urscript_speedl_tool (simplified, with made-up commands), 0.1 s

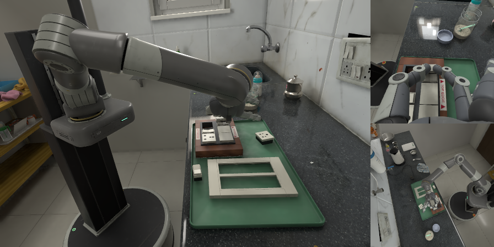R 115 354 733, 4 64 77, 100 0 -5, 3, tips 0 -16 175, 30 124 157, 0 11 177, -30 124 157. Base. Camera 444, -4 46 88, 100 9 0

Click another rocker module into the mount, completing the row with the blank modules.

speedl(in_tool([0.000, 0.000, 0.000, 0.00, 0.00, 0.00]), a=5)
rq_move(255)
set_thumb([0.000, 0.061, -0.025])
set_index([0.000, -0.051, 0.043])
set_middle([0.000, -0.093, -0.048])
set_ring([0.000, -0.023, 0.024])
set_base([0.000, 0.000, 0.00])
